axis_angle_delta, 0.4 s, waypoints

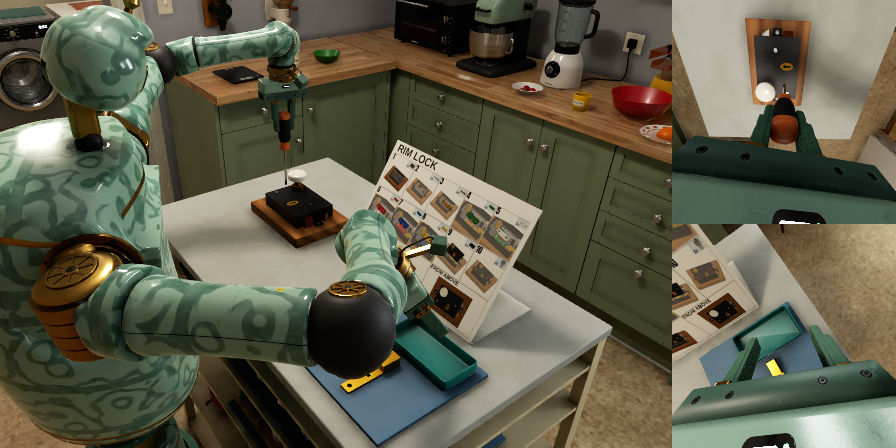R 541 -142 173, 58 1 -81, 0 -100 -1, 70. L 423 528 270, -1 -1 -100, -99 -16 1, 28. Base. Camera 188 -811 797, 23 82 -52, 96 -27 0

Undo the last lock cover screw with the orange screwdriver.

right position: 0.0 0.0 0.0
left position: -1.3 1.8 -0.6; rotation: 0.00 -0.01 -1.00 48.9; gripper: 0.0
base: 0.0 0.0 0.0
